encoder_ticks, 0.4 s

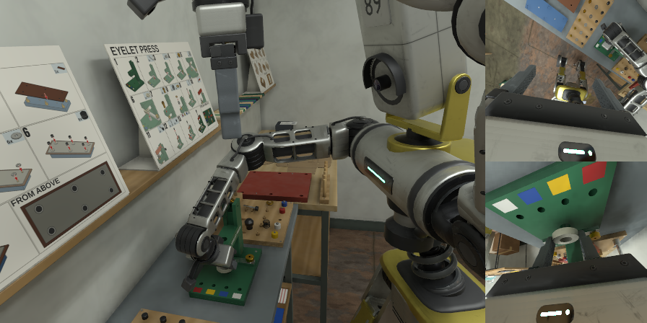R joints 87 11 -114 73 91 -103 -5, 437 -161 875, -24 -57 -78, 92 -39 0, 46. L joints 161 18 -131 70 -27 108 -143, 376 147 1347, 0 0 -100, 0 -100 0, 110. Torso joints 426. Base. Camera 369 530 1429, -1 -94 -35, -100 4 -8
3041,2178,745,2883,3086,871,1989,46,3880,2253,557,2843,1736,3281,418,110,426,0,0,2048

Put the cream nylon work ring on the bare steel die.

3035,2187,722,2889,3084,896,1988,36,3880,2253,557,2843,1736,3281,418,110,426,0,0,2048
